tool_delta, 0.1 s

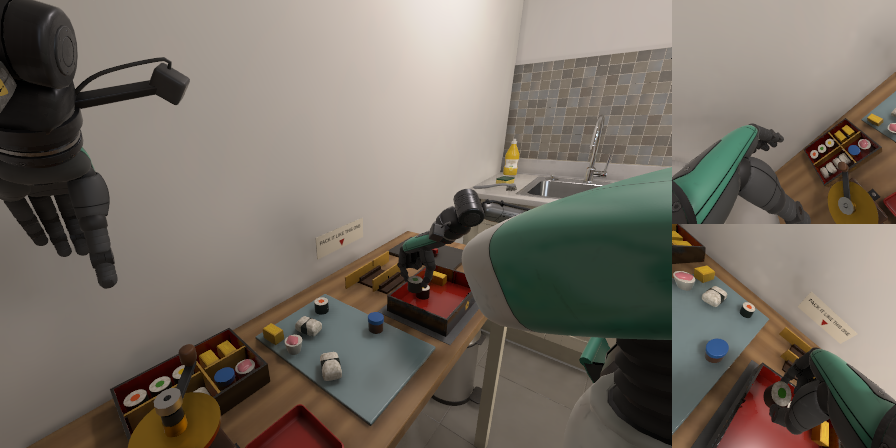R 174 396 671, 1 100 -1, -74 1 67, 17, tips 15 24 124, 15 70 125, 6 43 69, -10 41 61, -22 39 56. L -267 140 312, -1 100 1, 66 1 -75, 96, tips 15 12 123, 21 -106 124, 4 -106 125, -13 -107 122, -28 -104 102. Camera 488, -2 34 94, 100 5 0

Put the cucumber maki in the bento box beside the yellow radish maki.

R475503505500500500485t500504499i501496499m500500501r500500500l500500500 L500500500
